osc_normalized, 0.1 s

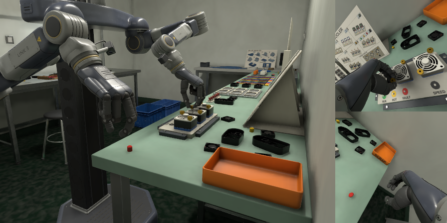R 452 -415 100, -1 0 -100, 100 0 -1, 24, tips 15 28 125, 24 66 126, 7 66 126, -10 40 66, -21 39 59. L 461 -6 68, 0 1 -100, -97 -23 0, 7, tips 16 -36 124, 23 -59 125, 6 -58 125, -10 -40 60, -21 -40 55. Base. Camera 775 -791 267, -45 85 -26, 88 47 0

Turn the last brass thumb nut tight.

[0.000, 0.000, 0.000, 0.000, 0.000, 0.000, 0.50, 0.000, 0.000, 0.000, 0.000, 0.000, 0.000, 0.000, 0.000, 0.000, 0.000, 0.000, 0.000, 0.000, 0.000, 0.000, -0.001, 0.005, -0.003, 0.003, 0.002, -0.332, 1.00, -0.002, -0.007, -0.003, 0.000, 0.000, 0.000, 0.000, 0.000, 0.000, 0.000, -0.003, -0.008, -0.001, -0.004, -0.008, 0.000, 0.000, 0.000]
